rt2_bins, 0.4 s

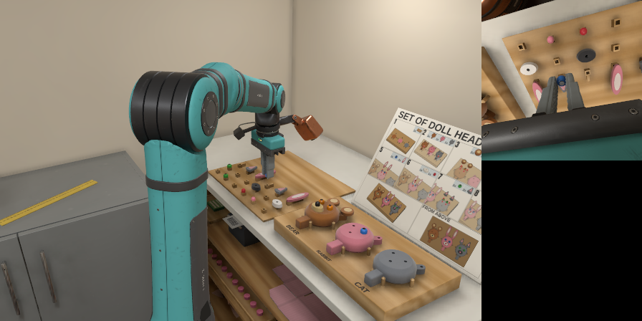R 422 478 94, 0 1 -100, -17 99 1, 14. Base. Camera -10 -617 666, 28 87 -41, 95 -32 -3

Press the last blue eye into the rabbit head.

0 148 58 142 128 128 128 234 128 128 128
